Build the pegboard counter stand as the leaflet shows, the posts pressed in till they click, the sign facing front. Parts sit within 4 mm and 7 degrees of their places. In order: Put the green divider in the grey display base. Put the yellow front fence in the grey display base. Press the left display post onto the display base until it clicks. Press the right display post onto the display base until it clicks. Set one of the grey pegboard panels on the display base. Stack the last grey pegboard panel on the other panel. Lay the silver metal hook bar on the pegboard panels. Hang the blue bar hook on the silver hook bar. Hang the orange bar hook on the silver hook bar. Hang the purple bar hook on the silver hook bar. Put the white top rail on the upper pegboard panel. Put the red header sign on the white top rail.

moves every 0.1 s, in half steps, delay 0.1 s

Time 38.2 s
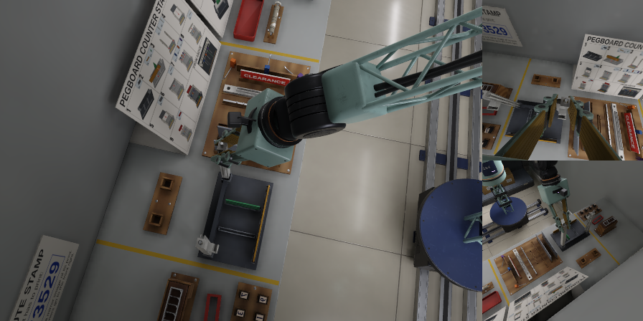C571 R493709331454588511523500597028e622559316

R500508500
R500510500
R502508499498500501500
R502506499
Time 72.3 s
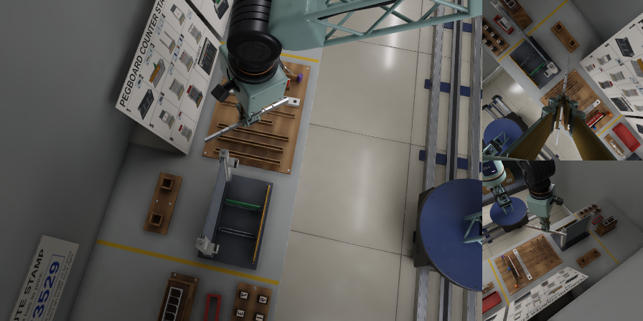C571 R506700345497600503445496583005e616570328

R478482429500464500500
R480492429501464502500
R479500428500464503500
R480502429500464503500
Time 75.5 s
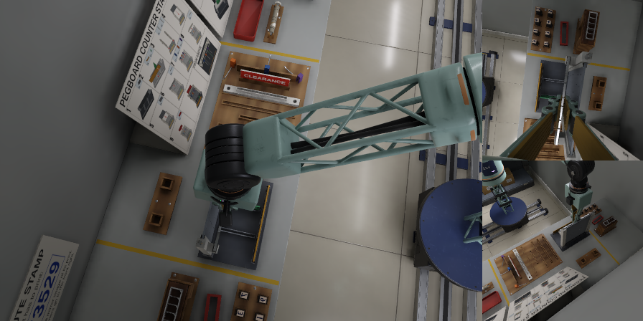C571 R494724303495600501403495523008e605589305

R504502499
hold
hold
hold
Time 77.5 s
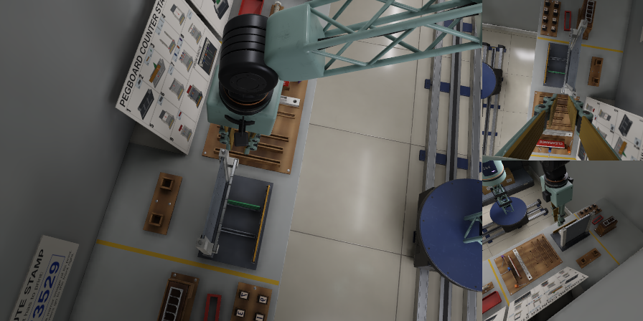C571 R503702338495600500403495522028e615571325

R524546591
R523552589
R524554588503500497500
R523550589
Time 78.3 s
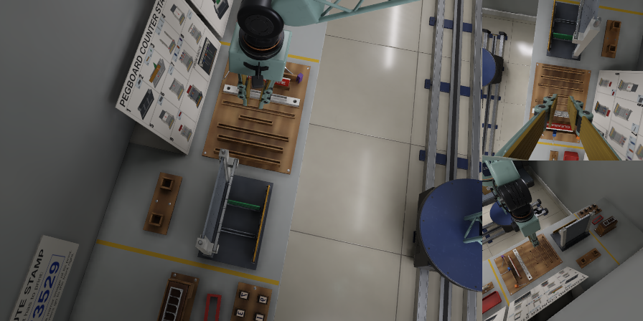C571 R513725377498600500403498522028e614582349

R524554588502500499500
R523554586
R521552588
R523552589
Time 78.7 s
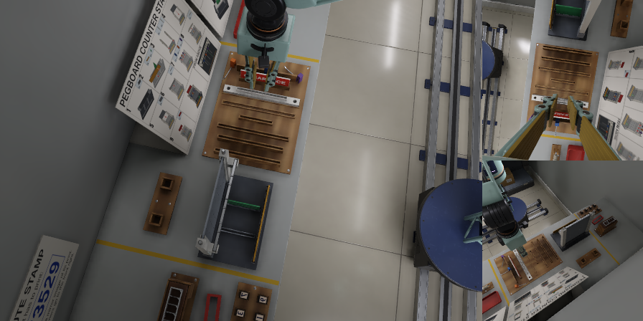C571 R518737396499600499402499522028e614590361

R523554589503500500500
R523552586
R521548578502500499500
R517542568
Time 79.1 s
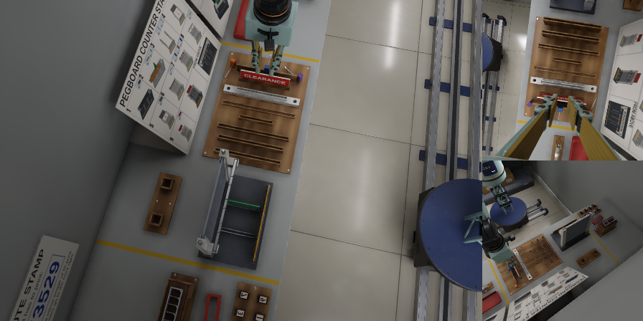C571 R524749417500600499402501522028e614601373

R511534546
R507524526
R504512507
hold
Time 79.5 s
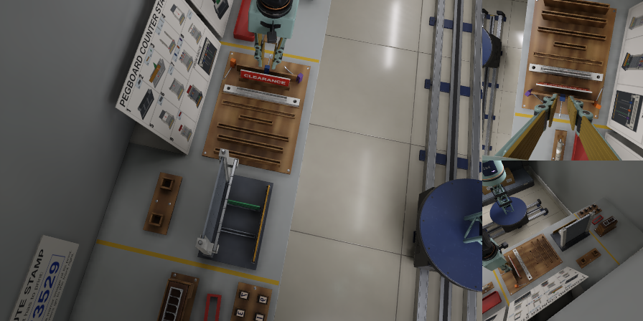C571 R525754422500600499402501522028e614606378

hold
hold
hold
R500514500
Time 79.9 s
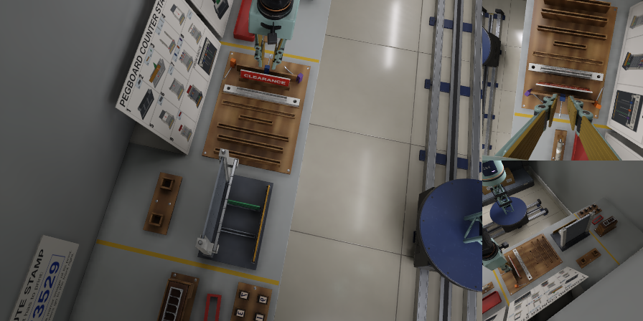C571 R525753422500600500402500522028e615605378

R500528500500502500500
R500536500
R500528500
R500516500
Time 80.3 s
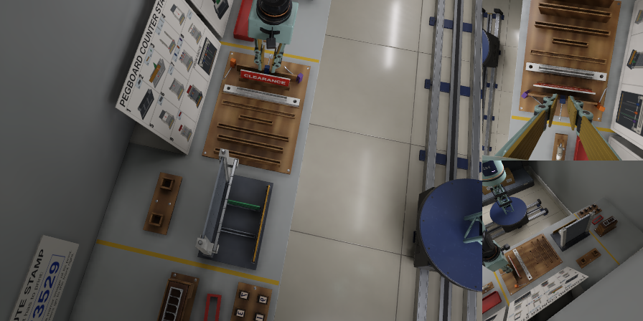C571 R525759422500600500403500523028e613610378

R500508500
R500500500
R500500500501500502472
hold
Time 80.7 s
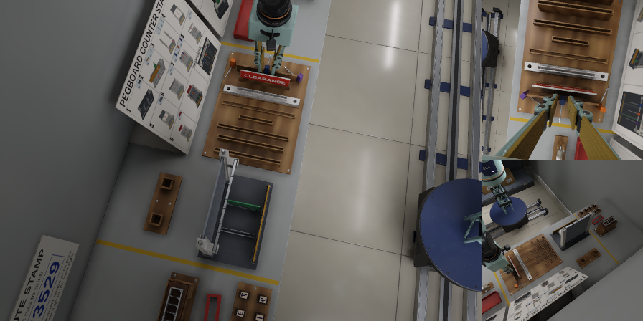C571 R525761422500600500403500523028e613610378

hold
hold
hold
hold
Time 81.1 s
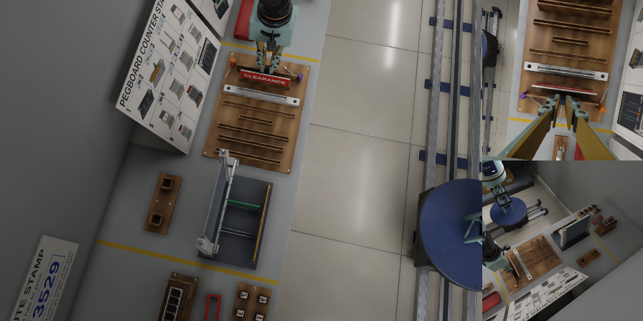C571 R525761422500600500403500523015e613609378

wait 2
R500484500
R500468500
R499454498
R498450494499502498500
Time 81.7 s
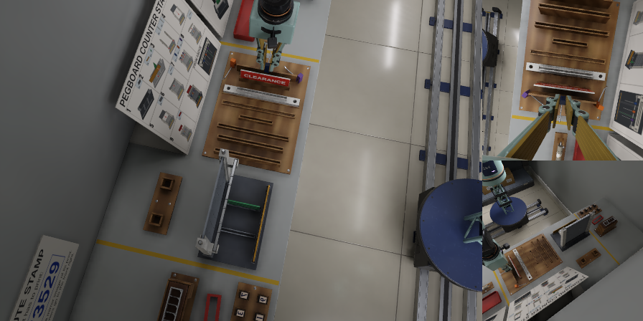C571 R525755422499600501403499523015e614605377

R494446476499508498500
R489444454500516497500
R482446434500522497500
R479450422500526497500
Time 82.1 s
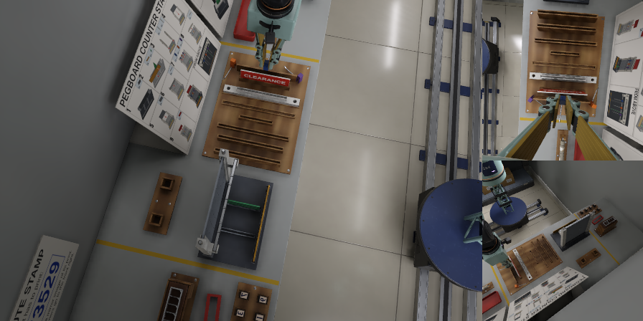C571 R523743413499600501406499534015e615596371

R477452414499528498500
R476452409499530498500
R475452408499530498500
R475452405499530498500
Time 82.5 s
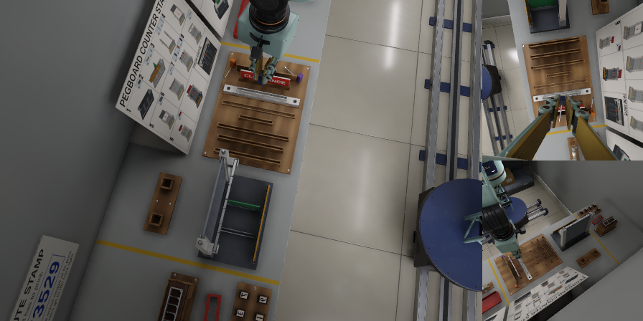C571 R517731390500600502418499557015e614587358

R475452408499530498500
R476452406497532497500
R475454408497532497500
R475452408499530498500
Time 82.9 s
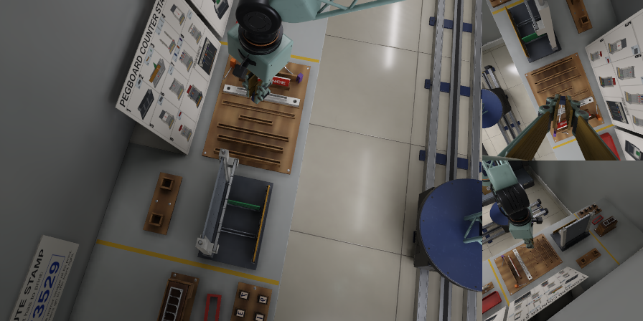C571 R512722372501600501432500573015e613582345

R475450408499530498500
R476452406497530500500
R476454406497530500500
R476452406499530498500
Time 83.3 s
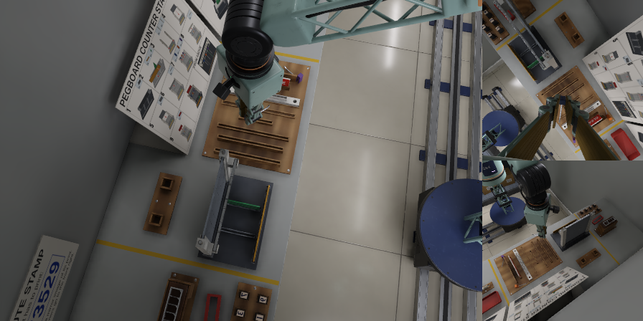C571 R507711352501600501451499587015e612578333

R473454406499532498500
R473460406499532498500
R474470403498532501500
R474482398498532501500
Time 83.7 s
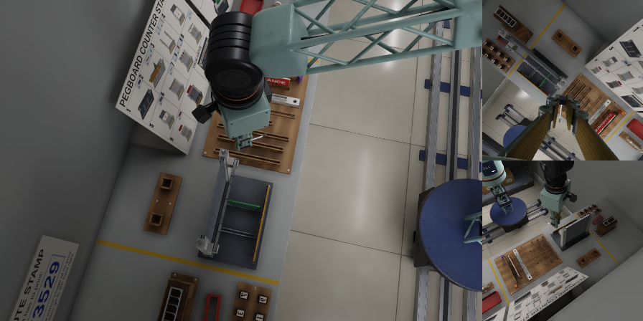C571 R501702331502600501474499596015e611578321

R473498396499534498500
R471508398499534498500
R471516398497534500500
R472516399498534501500
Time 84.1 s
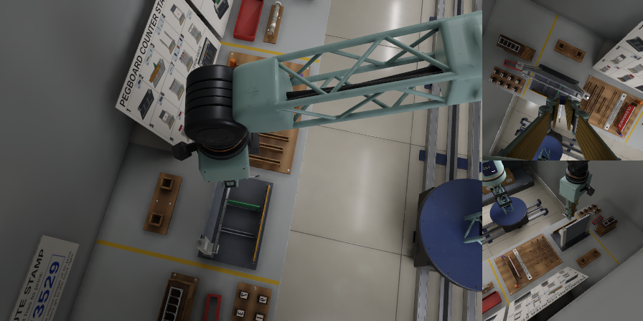C571 R494703306503600501503499600015e606585308

R475516408498530501500
R478518421498524501500
R484526442497518503500
R490534461497514503500
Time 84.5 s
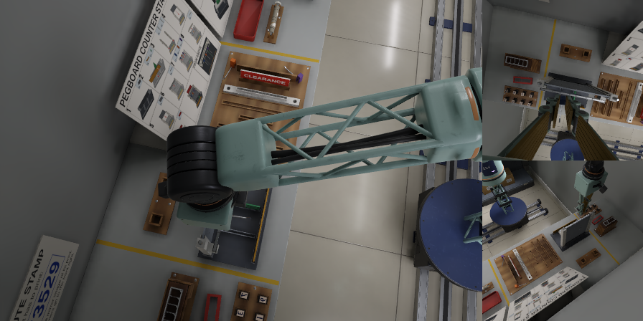C571 R491706291503600501519499598015e603594298

R496536480
R498532494
R500518500
hold
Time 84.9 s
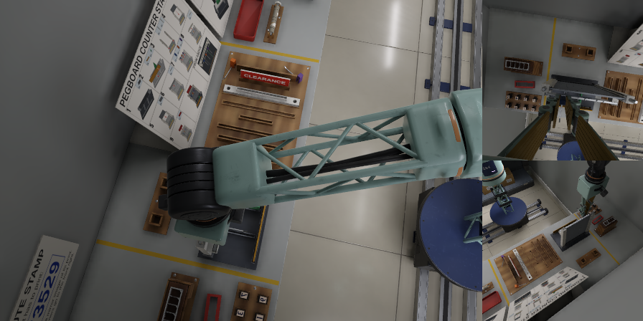C571 R490713288503600500522500597015e602598297

hold
hold
R498502501
R498504501
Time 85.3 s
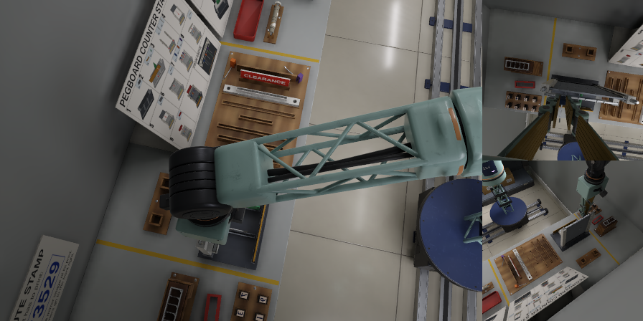C571 R490713288502600500522500597015e602597297

R498508501
R500510500
R500512500
R500512500
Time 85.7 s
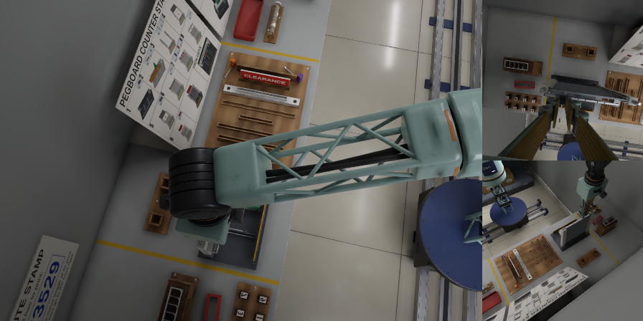C571 R490715289502600500522500597015e601598297

R500512500
R500510500
R500510500
R500510500
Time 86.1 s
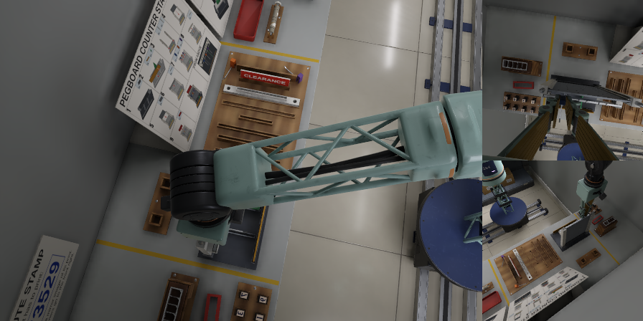C571 R490718289502600500522500597015e601599297

R500512500
R500512500
R500510500
R500510500
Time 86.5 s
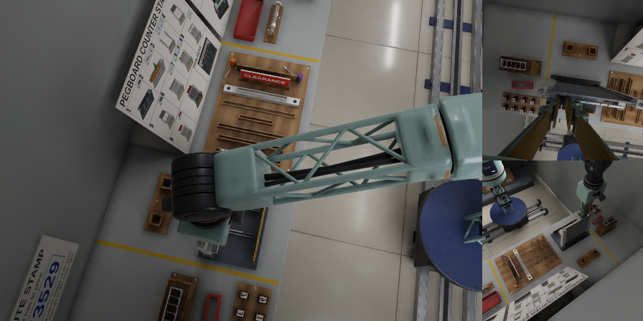C571 R490720289502600500522500597015e600601297

R500510500500500500511
hold
hold
hold
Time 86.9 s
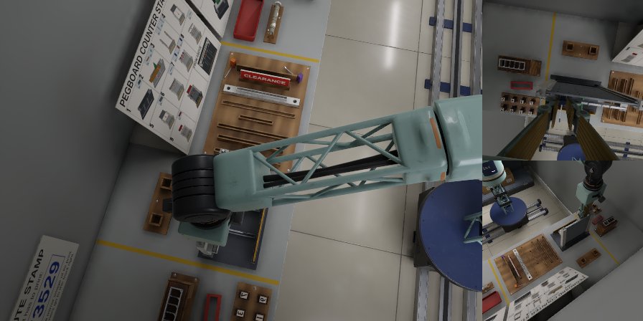C571 R490721289502600500522500597026e600601297

hold
hold
R500484500
R500464500500500500497
R498442501
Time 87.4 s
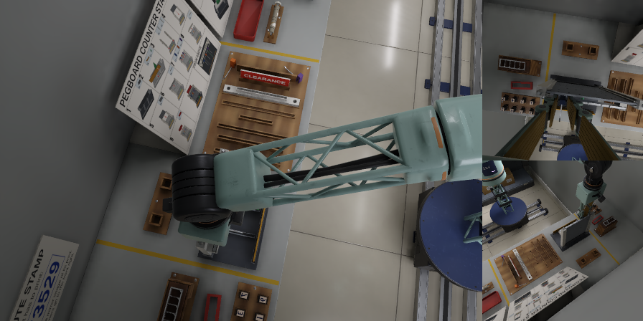C571 R490717289502600500522500597026e601599297

R500436506
R502448520502502499500
R502462536
R504476555500504500500
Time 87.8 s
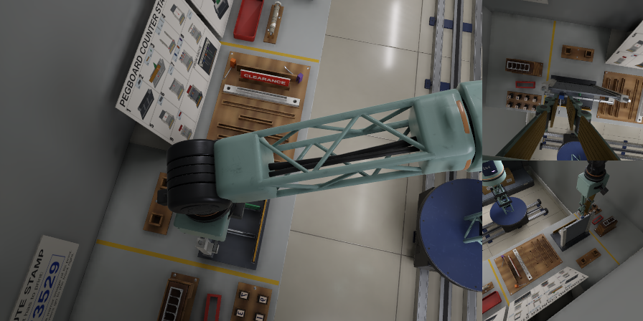C571 R490706291502600500523499597023e603594300

R504480574
R506480591500504503500
R506484604500506503500
R507488611501506502500
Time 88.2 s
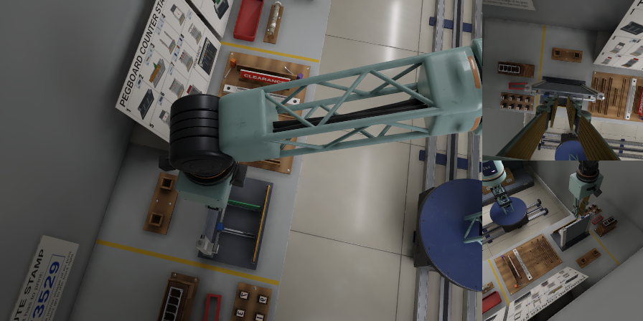C571 R491702309500600500526500597023e605588310

R504490611503506503500
R506498609503506503500
R507504608503506503500
R504520608503506503500
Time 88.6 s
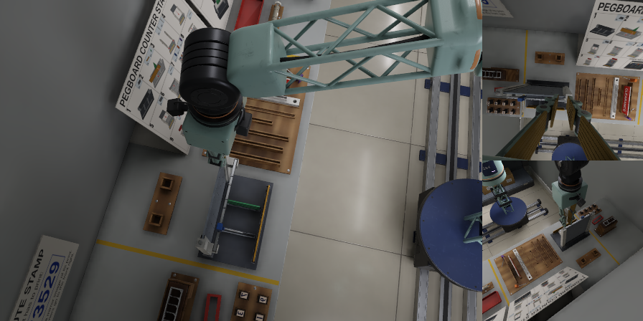C571 R492701336498600500531500595023e607585324

R506536604503506503500
R506548598503504503500
R504554595503504503500
R503556594504506505500
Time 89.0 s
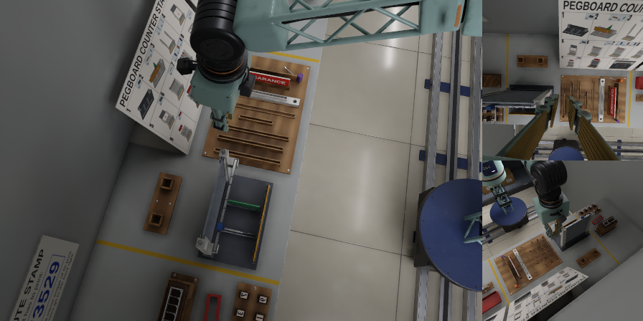C571 R493711358497600501534500594023e607590336

R504558592504506505500
R505558594
R505558594503504503500
R505560594502506506500
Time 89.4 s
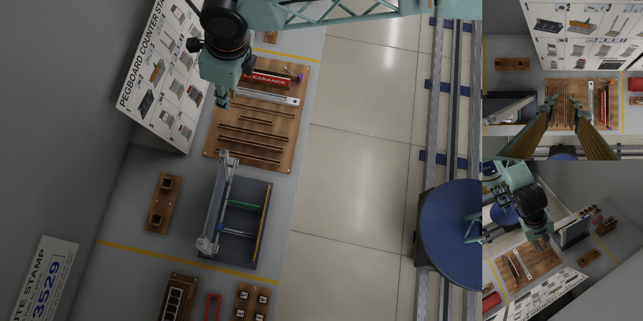C571 R495723378495600502538500593023e606599348

R504558592502506506500
R505558594504506505500
R503558594504504505500
R505558594504504505500
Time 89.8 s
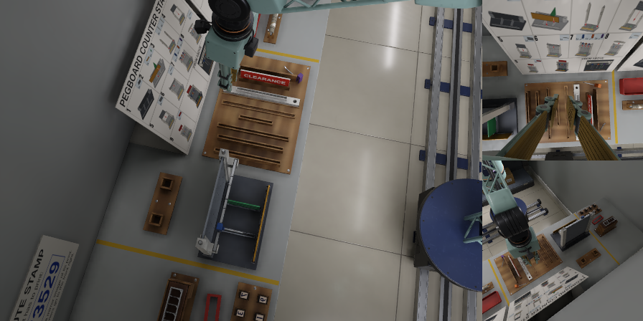C571 R496735396494600503541500591023e606610360

R505558594504506505500
R503560594504506505500
R503560591504504505500
R504554587504504505500
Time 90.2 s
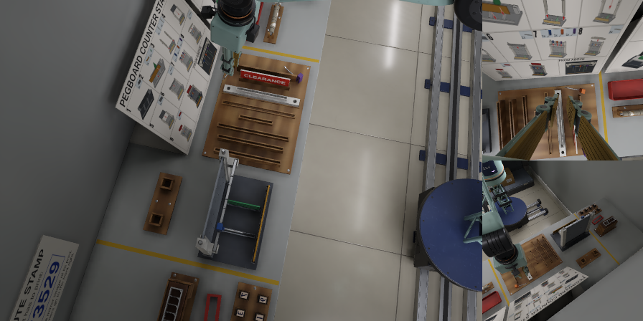C571 R497749419492600504545500590023e606626372

R502546575502504506500
R500538551
R498528525503502503500
R499514508
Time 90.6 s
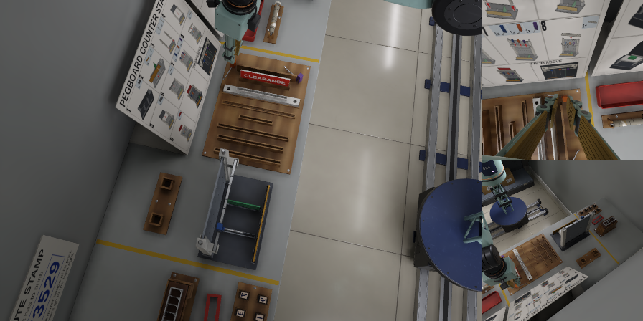C571 R498757431491599504546501589023e607638379

hold
hold
hold
hold
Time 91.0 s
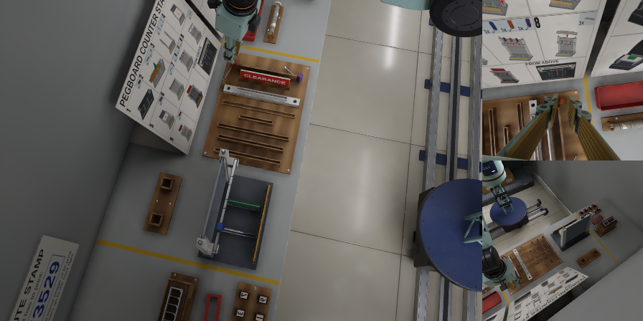C571 R497758431490599505547500588023e607637379

R498512501501502502500
R497522503
R497528503500502500500
R497522503
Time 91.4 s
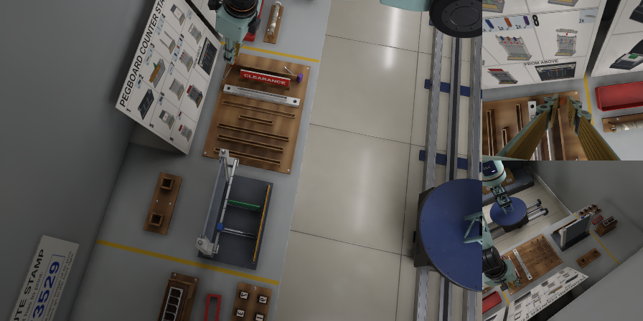C571 R497761432489599506548500588023e607640379

R498514501
hold
hold
R500500500500500500477
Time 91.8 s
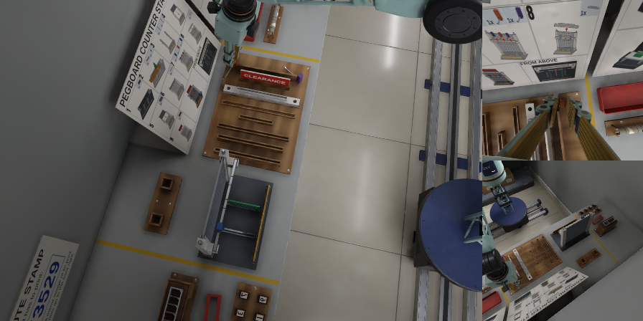C571 R497763432489599506548500588023e607642379

hold
hold
hold
hold
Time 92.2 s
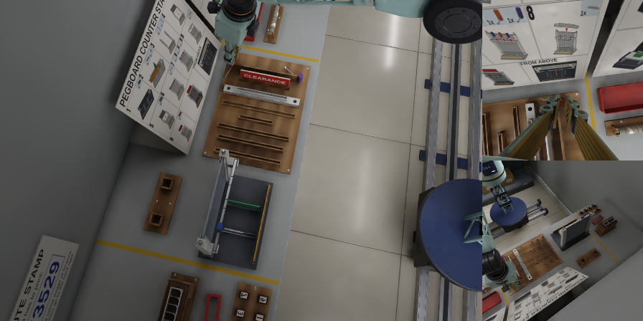C571 R497763432490599506548500588012e607642379

hold
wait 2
R500484500
R502466499
R502444496
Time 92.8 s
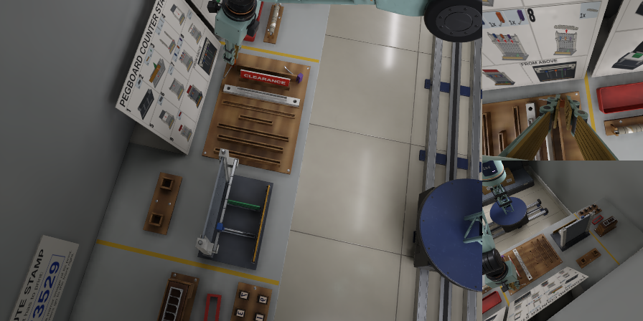C571 R497760432489599506548500588012e607638379

R499436490500496500500
R499438474500490497500
R500444455500482497500
R497448433500474497500
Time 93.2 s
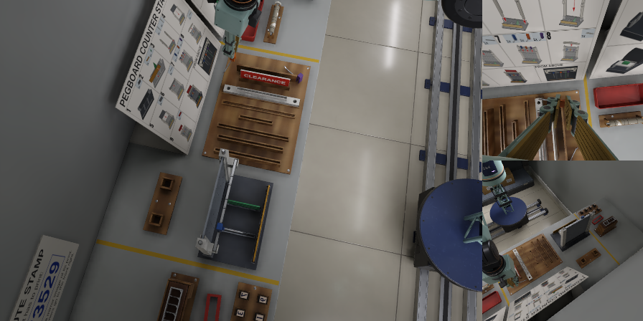C571 R497747427488599506541500591012e608624375

R498444416500468497500
R497444409499464496500
R497446409499462496500
R499446408498462494500
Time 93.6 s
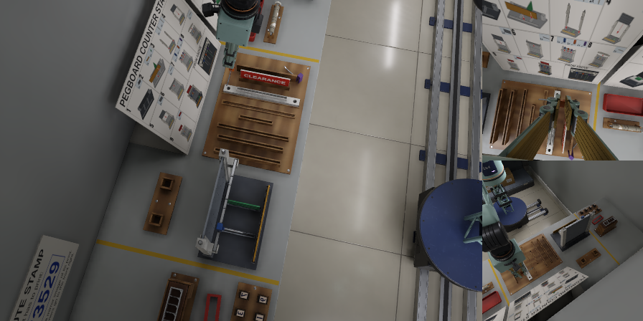C571 R496734405488599504512498599012e608607365

R499446408499464496500
R499446408499464496500
R499448408499462496500
R497448409499462496500
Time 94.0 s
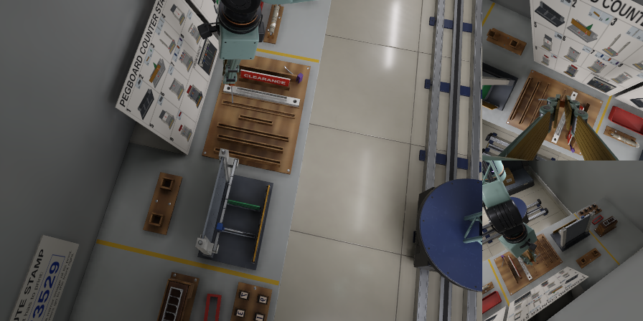C571 R496722385489599501484497599012e609594354

R497448409499464496500
R496446408499464496500
R497446406499462496500
R496448408500462497500
